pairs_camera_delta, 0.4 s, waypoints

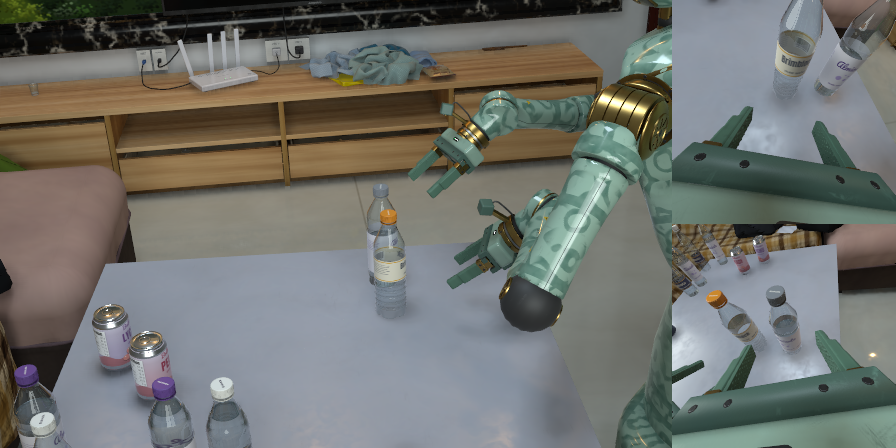R 182 -86 1809, -73 68 4, -34 -41 84, 84. L 235 88 1689, -71 51 48, 26 -44 86, 84. Camera 991, -5 -89 -46

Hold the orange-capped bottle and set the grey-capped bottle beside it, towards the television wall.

done
